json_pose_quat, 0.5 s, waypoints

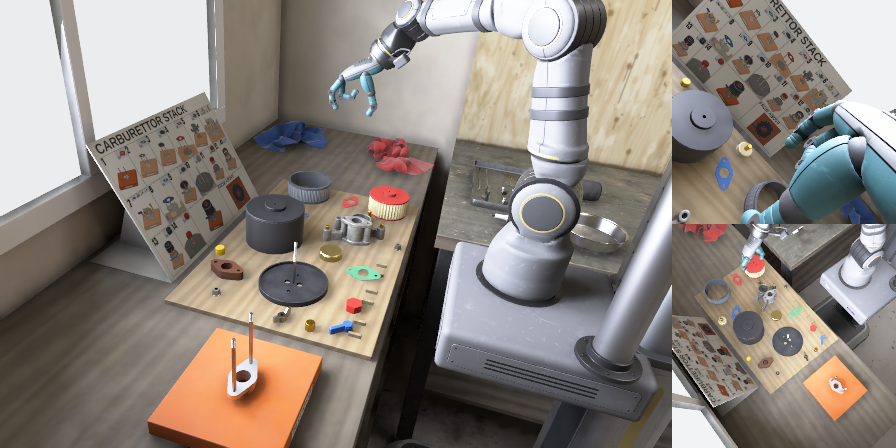R 447 -209 1134, -1 0 -100, 100 6 -1, 41, tips 13 1 102, 13 74 99, 5 37 63. Base. Camera 209 779 1430, 21 -84 -49, -95 -29 9
{"arm": {"position": [0.447, -0.209, 1.134], "rotation": [0.003, -0.684, -0.730, 0.003], "gripper": 0.041, "thumb": [0.013, 0.001, 0.102], "index": [0.013, 0.074, 0.099], "middle": [0.005, 0.037, 0.063]}, "base": [0.000, 0.000, 0.000]}

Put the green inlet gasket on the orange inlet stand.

{"arm": {"position": [0.417, -0.162, 1.048], "rotation": [0.021, -0.551, -0.834, 0.030], "gripper": 0.022, "thumb": [0.013, 0.018, 0.092], "index": [0.014, 0.060, 0.089], "middle": [0.005, 0.037, 0.060]}, "base": [0.000, 0.000, 0.001]}
